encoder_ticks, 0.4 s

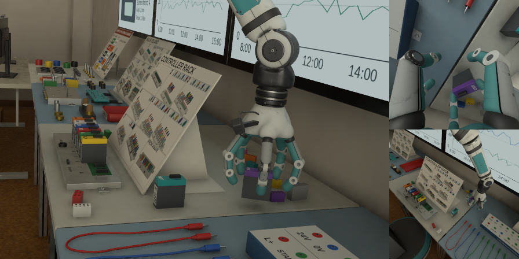R joints 40 90 52 0 38 -107, 545 -407 861, 0 0 -100, 40 92 0, 96, tips 0 -53 147, 51 -16 146, 35 46 147, -34 45 147, -50 -17 146. Torso joints 983. Base. Camera 124 -1185 1160, 32 92 -24, 95 -31 9
2504,3077,2635,2051,2481,831,96,0,-53,147,51,-16,146,35,46,147,-34,45,147,-50,-17,146,983,0,0,2048

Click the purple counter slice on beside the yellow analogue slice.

2504,3074,2639,2052,2481,831,81,0,-53,147,51,-16,146,22,41,146,-23,42,146,-51,-16,146,983,0,0,2048
